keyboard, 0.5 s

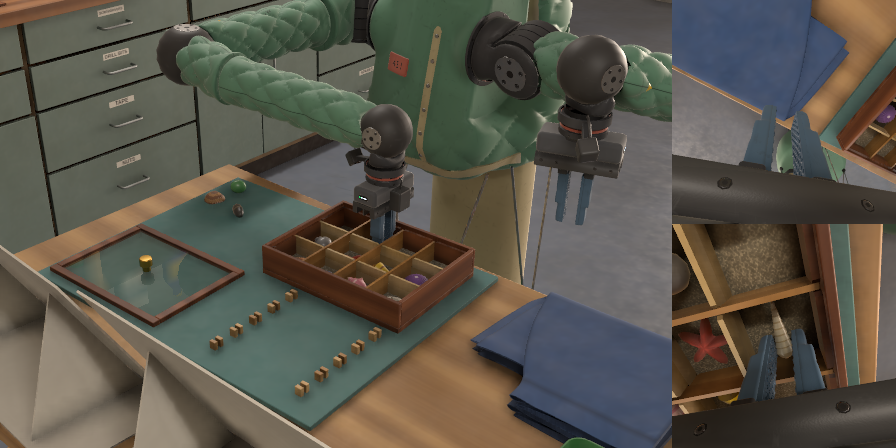R 81 785 1385, 0 100 0, 65 0 76, 16. L 327 591 1123, 0 100 0, -92 0 40, 16. Base. Camera 822, 0 48 88, 100 0 0

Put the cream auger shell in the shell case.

R> d1 f3 z15
